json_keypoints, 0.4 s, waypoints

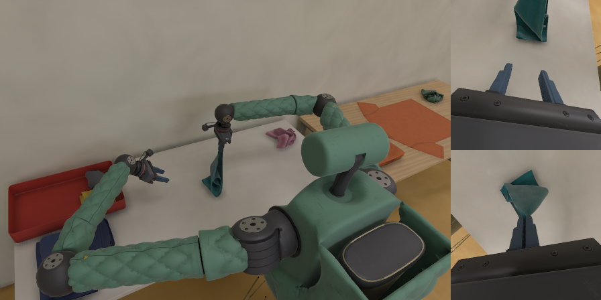R 694 15 1051, 0 0 -100, 99 -13 0, 3. L 696 310 981, 0 -77 -64, -100 -1 0, 50. Base. Camera -257 600 1990, 64 -41 -65, -48 -88 9
{"right": {"points": [694.2, 15.5, 1171.3, 683.1, 16.8, 1051.3, 705.4, 13.8, 1051.3]}, "left": {"points": [695.2, 402.5, 1058.3, 661.0, 310.1, 981.5, 730.6, 310.7, 981.4]}, "base": [0.0, 0.0, 0.000]}

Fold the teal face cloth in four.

{"right": {"points": [702.5, 5.7, 1231.5, 690.4, 7.1, 1111.5, 714.4, 3.6, 1111.5]}, "left": {"points": [695.8, 402.5, 1059.1, 661.5, 310.0, 982.3, 731.1, 310.6, 982.1]}}
